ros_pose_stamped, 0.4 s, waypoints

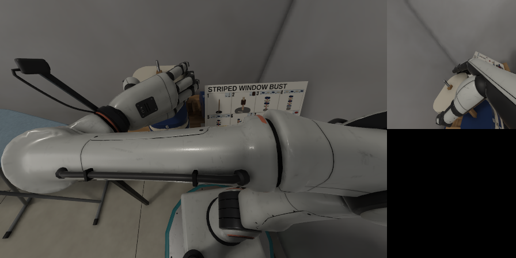R 398 208 346, 98 2 -22, 6 -99 14, 136, tips 22 -11 175, 31 158 173, 4 158 175, -21 179 160, -45 151 144. Base. Camera 16 147 538, 64 -8 -76, -13 -99 0
pose: {position: {x: 0.3982, y: 0.2076, z: 0.3461}, orientation: {x: 0.778, y: 0.064, z: 0.625, w: 0.036}}
gripper: {position: 0.1363}
thumb: {thumb_x: 0.0218, thumb_y: -0.0113, thumb_z: 0.1748}
index: {index_x: 0.0311, index_y: 0.1577, index_z: 0.1733}
middle: {middle_x: 0.0045, middle_y: 0.1579, middle_z: 0.1755}
ring: {ring_x: -0.0214, ring_y: 0.1793, ring_z: 0.1603}
little: {little_x: -0.0450, little_y: 0.1505, little_z: 0.1439}
base: {forward: 0.0000, left: 0.0000, turn_left: 0.000}

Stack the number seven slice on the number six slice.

pose: {position: {x: 0.3982, y: 0.2076, z: 0.2561}, orientation: {x: 0.778, y: 0.064, z: 0.624, w: 0.036}}
gripper: {position: 0.1328}
thumb: {thumb_x: 0.0212, thumb_y: 0.0073, thumb_z: 0.1780}
middle: {middle_x: 0.0060, middle_y: 0.1369, middle_z: 0.1786}
ring: {ring_x: -0.0220, ring_y: 0.1786, ring_z: 0.1605}
little: {little_x: -0.0470, little_y: 0.1552, little_z: 0.1405}
base: {forward: -0.0003, left: -0.0001, turn_left: 0.000}
